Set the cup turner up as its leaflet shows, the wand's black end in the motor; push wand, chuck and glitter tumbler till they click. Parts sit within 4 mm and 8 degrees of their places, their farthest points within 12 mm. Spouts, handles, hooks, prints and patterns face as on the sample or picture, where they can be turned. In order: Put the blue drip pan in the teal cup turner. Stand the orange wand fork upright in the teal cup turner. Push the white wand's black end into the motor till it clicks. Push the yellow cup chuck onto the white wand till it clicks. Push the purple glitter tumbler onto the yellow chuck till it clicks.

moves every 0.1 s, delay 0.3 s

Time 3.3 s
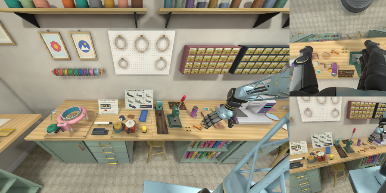C536 R642653373500600500401500512152t500408676i530590678m500590678r470590678e599518288

hold
R496500502t500503500i500497500m500497500r500497500
R491500504t500507500i500493500m500493500r500493500
R480500509501502499500t500510500i500490500m500490500r500490500
R468500514501503499500t500511499i500489499m500489499r500489499
R455500520502503499500t500509499i500490499m500490499r500490499
R446501525502503499500t500508500i500490500m500490500r500490500
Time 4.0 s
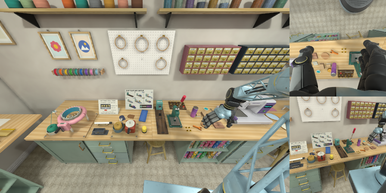C536 R640653374500600500401500512149t500412677i530585679m500585679r470585679e598518288

R441501527502504498500t500507500i500490500m500490500r500490500
R440502528502504498500t500507500i500495500m500495500r500495500
R440503529502503499500t500507500i500495500m500495500r500495500
R441505530502501500500t500507499i500496500m500496500r500496500
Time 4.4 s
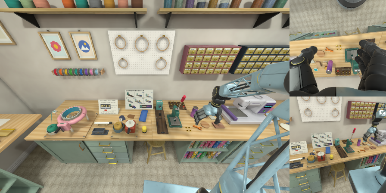C536 R621653383502600503401502517125t500423676i530572678m500572678r470572678e592517291

R443507531503500499500t500500501
R443509532503499499500t500510501i500491500m500491500r500491500
R443511532502498499500t500499500i500499500m500499500r500499500
R444512533502497500500t500503499
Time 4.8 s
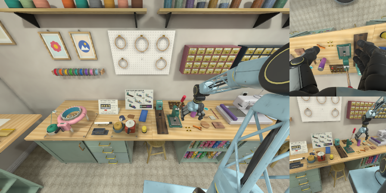C536 R596655396505600505402503521111t500431676i530565678m500565678r470565678e584517298

R446514535502497500500
R448516536501497500500
R451521538500498501500
R455526539499498502500
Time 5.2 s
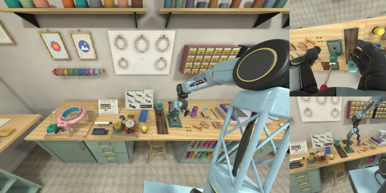C536 R572660409506600508402504518106t500433676i530563678m500563678r470563678e579520310

R458529540499498502500
R460530542499497503500
R460531542499497503500
R460532542499498503500
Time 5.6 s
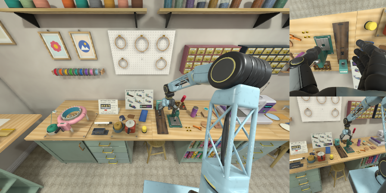C536 R552669425504600507401503515106t500434676i530564678m500564678r470564678e574530328

R459533541499499502500
R459535539499500502500
R459537537499501502500e480549537
R460538535500502501500e477550534
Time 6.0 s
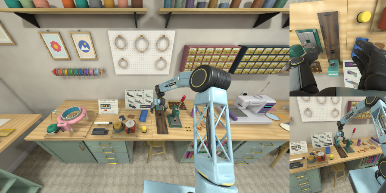C536 R535682443501600504401500512106t500434676i530564678m500564678r470564678e569547347

R460539535500503501500
R459539534500503501500
R461539533500503501500
R465539530
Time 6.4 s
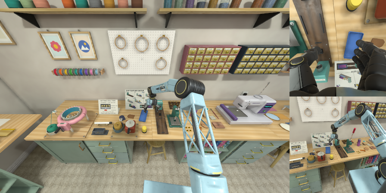C536 R518697458499600501401499514106t500434676i530564678m500564678r470564678e560567364

R472536525501502501500
R481532518
R490523511
R496514504
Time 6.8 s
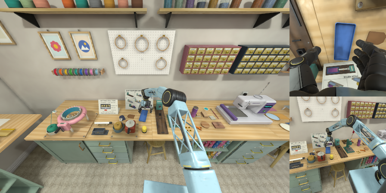C536 R502714471498600499402498518106t500434676i530564678m500564678r470564678e546592375

R500506501501501500500
hold
R501500501
hold
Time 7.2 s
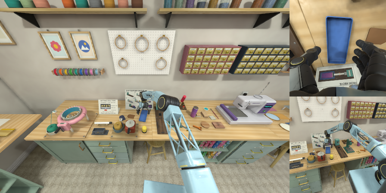C536 R497723475498600500402498519106t500434676i530564678m500564678r470564678e540605378

hold
R501500500i500499500m500499500r500499500
R500505499t500503500i500497500m500497500r500497500
R499512499t500506500
R498520499t500501500i500499500m500499500r500499500
R499524499500499501500t500501500i500498500m500498500r500498500
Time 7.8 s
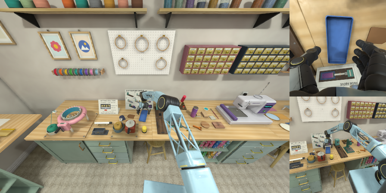C536 R498723475498600500402498520106t500434676i530563678m500563678r470563678e540605378

R500521499t500509500i500494500m500494500r500494500
R500513500t500499500i500499500m500499500r500499500
R500506500t500499500
R500502500t500497500
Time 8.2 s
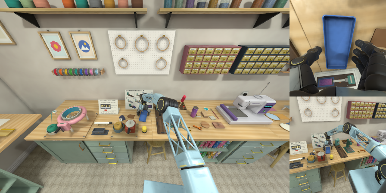C536 R497731474497600500402497519101t500437676i530561678m500561678r470561678e540610379

hold
hold
hold
Rt500505500i500496500m500496500r500496500
Rt500508500i500493500m500493500r500493500
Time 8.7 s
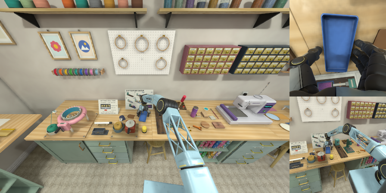C536 R497734475497600500402497519099t500438676i530560678m500560678r470560678e539613379

Rt500511500i500490500m500490500r500490500
Rt500501500i500499500m500499500r500499500
Rt500509500i500496500m500496500r500496500
Rt500520498i500491500m500491500r500491500
Rt500529495i500485499m500485499r500485499
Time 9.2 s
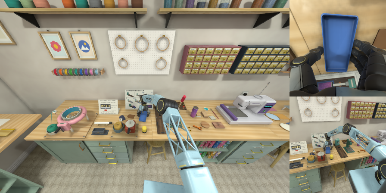C536 R497734475497600500402497519085t500445676i530553678m500553678r470553678e539613379

hold
Rt500530494i500481498m500481498r500481498
hold
Rt500528495
Ri500482498m500482498r500482498
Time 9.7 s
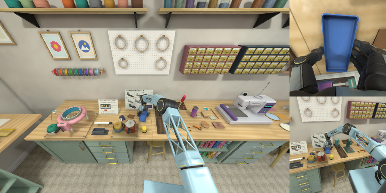C536 R497734475497600500402497519081t500448676i530552678m500552678r470552678e539613379

hold
R500498500t500526495i500483498m500483498r500483498
R500494499t500526496
R504487497r500484499
R510481493i500484499m500484499
R519477487500498500500
R529475480500497499500
R539477473500496499500
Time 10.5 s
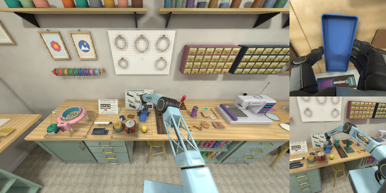C536 R498731474497600501402497519081t500447676i530552678m500551678r470551678e540610379

R546482468500496500500
R550487465499495500500
R551491464499495500500
R551495464499495500500
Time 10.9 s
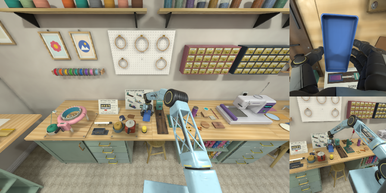C536 R511721465498600501401498514081t500447676i530552678m500551678r470551678e550593375

R551499465499495500500e538475484
R549503466498495499500e535482486
R544508469498495499500
R535512475
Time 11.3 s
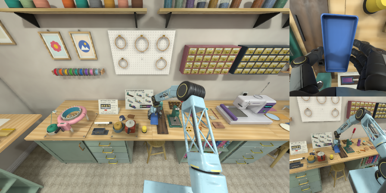C536 R532718450498600501400498507081t500447676i530552678m500551678r470551678e565576368

R525516482499498500500
R514515490
R507511496
R502506499
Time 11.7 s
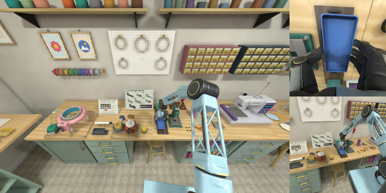C536 R549722438498600500400498501081t500447676i530551678m500551678r470551678e578570363

hold
R500501500
hold
hold
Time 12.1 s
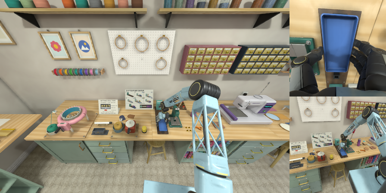C536 R551727436498600500400498501081t500447676i530551678m500551678r470551678e580572363

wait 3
R499502500498499501500
R498504500496499502500
R499505501
R500505501498500501500
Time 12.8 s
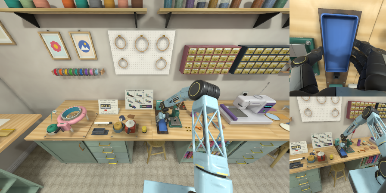C536 R551727436498600499400498500081t500447676i530551678m500551678r470551678e580572363

R500503502
R500502504500500500500
R500503502503500500500
R500504499504500500500
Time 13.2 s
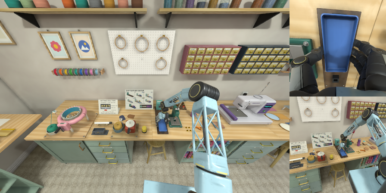C536 R551729436496600495400496500081t500447676i530551678m500551678r470551678e582576365

R500503499504500500500
R500503499
hold
hold
